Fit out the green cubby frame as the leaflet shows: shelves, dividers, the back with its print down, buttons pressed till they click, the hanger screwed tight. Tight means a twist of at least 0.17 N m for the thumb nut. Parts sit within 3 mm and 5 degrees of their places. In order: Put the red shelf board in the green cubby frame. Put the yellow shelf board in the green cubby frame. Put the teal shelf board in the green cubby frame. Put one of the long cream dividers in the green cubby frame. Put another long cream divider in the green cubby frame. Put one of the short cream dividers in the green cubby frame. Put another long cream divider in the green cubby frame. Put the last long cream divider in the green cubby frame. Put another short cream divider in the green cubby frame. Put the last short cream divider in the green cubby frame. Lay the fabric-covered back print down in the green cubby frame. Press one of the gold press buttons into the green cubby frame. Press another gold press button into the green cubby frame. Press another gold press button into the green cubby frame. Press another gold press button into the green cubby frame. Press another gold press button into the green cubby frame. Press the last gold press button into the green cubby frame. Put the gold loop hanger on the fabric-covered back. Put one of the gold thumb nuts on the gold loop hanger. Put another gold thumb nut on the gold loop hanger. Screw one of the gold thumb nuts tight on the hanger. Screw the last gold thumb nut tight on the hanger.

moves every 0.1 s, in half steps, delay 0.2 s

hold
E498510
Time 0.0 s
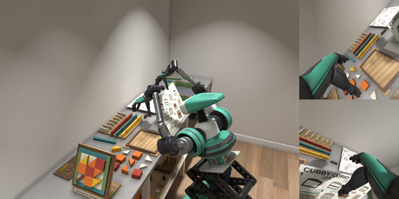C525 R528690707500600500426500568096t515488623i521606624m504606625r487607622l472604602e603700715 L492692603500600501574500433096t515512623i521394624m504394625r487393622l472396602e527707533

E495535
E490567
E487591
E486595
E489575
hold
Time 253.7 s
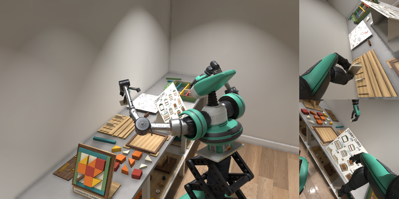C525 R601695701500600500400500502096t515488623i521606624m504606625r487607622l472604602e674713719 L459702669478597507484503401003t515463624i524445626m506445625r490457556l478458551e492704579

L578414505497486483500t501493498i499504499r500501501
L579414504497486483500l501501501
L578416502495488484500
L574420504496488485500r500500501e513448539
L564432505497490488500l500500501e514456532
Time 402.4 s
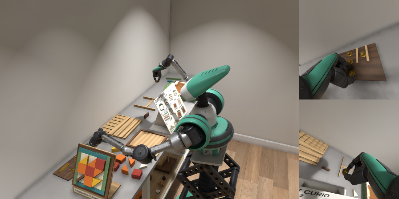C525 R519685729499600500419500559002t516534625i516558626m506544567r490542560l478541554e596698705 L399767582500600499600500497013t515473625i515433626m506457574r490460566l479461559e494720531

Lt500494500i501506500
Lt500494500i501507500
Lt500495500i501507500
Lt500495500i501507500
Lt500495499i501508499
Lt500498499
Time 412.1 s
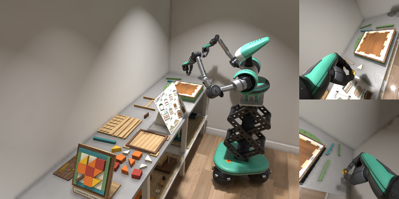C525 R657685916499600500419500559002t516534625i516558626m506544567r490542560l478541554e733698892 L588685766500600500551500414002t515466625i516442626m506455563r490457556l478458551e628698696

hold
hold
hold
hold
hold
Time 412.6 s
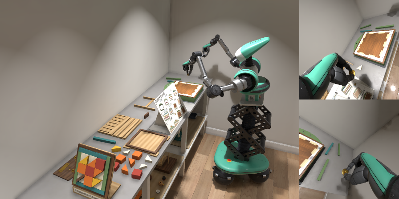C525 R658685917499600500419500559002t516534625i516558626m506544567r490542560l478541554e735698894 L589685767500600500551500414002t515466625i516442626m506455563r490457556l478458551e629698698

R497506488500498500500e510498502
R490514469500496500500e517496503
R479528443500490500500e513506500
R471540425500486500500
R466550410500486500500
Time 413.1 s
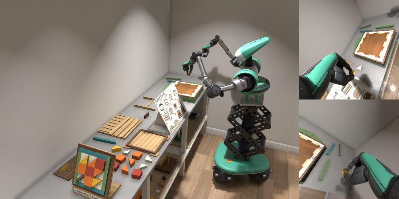C525 R656687914499600500418499558002t516534625i516558626m506544567r490542560l478541554e736698894 L589685767500600500551500414002t515466625i516442626m506455563r490457556l478458551e629699698

R466552405500486500500t500507498
R462552403498484501500t500508497i500493498
R462550403497482499500t501509497i501492498m500500499r500500499l500500499
R462552403497484499500t501507498i501493499m500500498r500500498
R465552404500484500500t501505498i501494498
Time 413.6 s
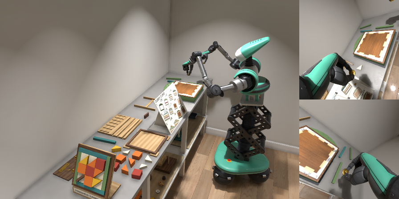C525 R647700891499600501411499546001t515535624i516559626m506544567r490542560l478541554e735704893 L589685767500600500551500414002t515466625i516442626m506455563r490457556l478458551e629698698

R465552404500484500500i501493498m500500501r499500500l501500500
R465550404500484500500m500500501r500500501
R462550403498484501500i501494499m500500501
R462550403498484501500
R463552405500484500500
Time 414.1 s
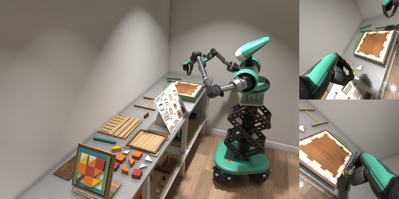C525 R638713866500600501406500533002t515534624i516558626m506544566r490542559l479541553e726712889 L589685767500600500551500414002t515466625i516442626m506455563r490457556l478458551e629698698

R465552404500482500500
R464552402500484500500e454522469
R462550403498484501500
R463550405498484501500t501507498i501493497
R463550405500484500500t501508498i501492497m500500499r500500499
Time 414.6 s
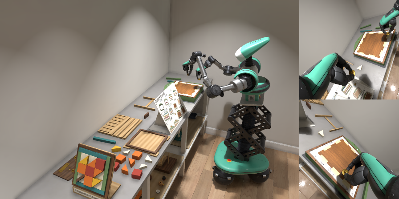C525 R629726841500600500402500520002t515534624i516558626m506544566r490542559l479541553e714719881 L589685767500600500551500414002t515466625i516442626m506455563r490457556l478458551e629698698

R465552408500482500500t501510498i501491497m500500498l500500499
R468552415501482502500t501511497i501490496r500501498l500501498
R476556436499488503500t502512496i502489496m500501498
R485554459i502488496r499501498e495530471
R493544481
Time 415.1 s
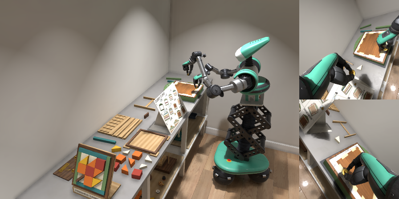C525 R620740818500600501400500505001t515535624i516558626m506544565r490542557l478541552e703725870 L589685767500600500551500414002t515466625i516442626m506455563r490457556l478458551e629698698

R499530494t501509498i501490497m500500499
R500514500t501506499i501493498
R501506502t501505499i501494498m500499501r500499501l500499501
Rm500499502r500499502
Rm500499503l501499502
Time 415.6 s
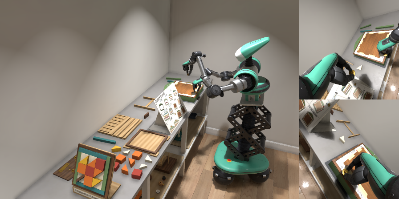C525 R618748815500600500400500504002t515535625i516558626m506545563r490543556l478542551e703729866 L589685767500600500551500414002t515466625i516442626m506455563r490457556l478458551e629698698

Rr500500502
R502502499
R500508500
R500514500
R500516500
R500512500
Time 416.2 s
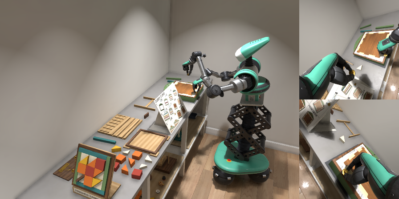C525 R618749815500600500400500504001t515534625i516558626m506544566r490542559l479541553e704730866 L589685767500600500551500414002t515466625i516442626m506455563r490457556l478458551e629698698

R501506502
R501504502
R502504499 Lt503486496
R502506499
R502506499
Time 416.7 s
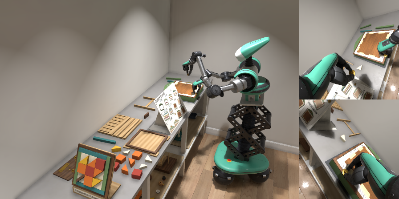C525 R618752815500600500400500504001t515534625i516558626m506544566r490542559l479541553e705731866 L589685767500600500551500414002t515466625i516442626m506455563r490457556l478458551e629698698

R500504500
hold
hold
hold
R500502500 Lt501486496
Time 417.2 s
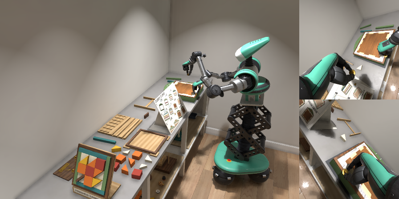C525 R618753815500600500400500504001t515534625i516558626m506544566r490542559l479541553e705731866 L589685767500600500551500414002t517466625i516442626m506455563r490457556l478458551e629698698

R500506500
R502510499
R502510499
R502514499499500498500t500507498
R500516500t500508497i501493498 Lt500487495
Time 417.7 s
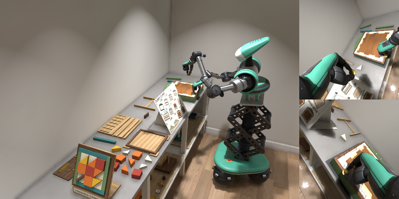C525 R618754815499600500400499504001t515534625i516558626m506544566r490542559l479541553e705732866 L589685767500600500551500414002t517465625i516442626m506455563r490457556l478458551e629698698

Rt500509497i501492498m500500499r500500499l500500499
Rt501511497i502491498m500501498r500501498l500501498
R503514501t501512496i501491497
Rt501513496i501490496m500501498r500501498
hold
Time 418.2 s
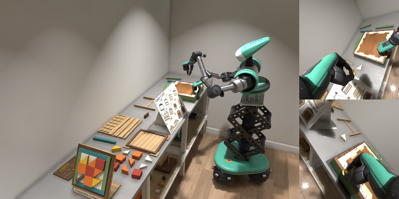C525 R618754815499600500400499504001t515534624i516557626m507544565r490542558l478541553e706732866 L589685767500600500551500414002t516465624i516442626m506455563r490457556l478458551e629698698

R498500501500500500500l500500499
Ri502489497m500500499
hold
hold
R500500500
hold
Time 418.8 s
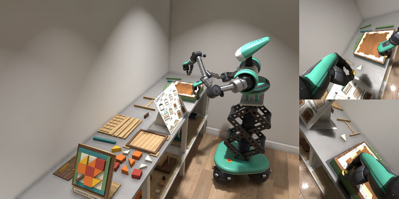C525 R618754815499600500400499504002t515534624i516556626m507545563r490543556l478542551e706732866 L589685767500600500551500414002t516465624i516442626m506455563r490457556l478458551e629698698

hold
hold
hold
R500500500
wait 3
R500502500t501508498i501494498
R502508499501500497500t500501500i500499500
R502514499t500499500i500501500
Rt500499500i500502500
Rt500498500i500503500
Rt500497500i500504500
Rt500492500i499511501m500499503r500499502l500499502
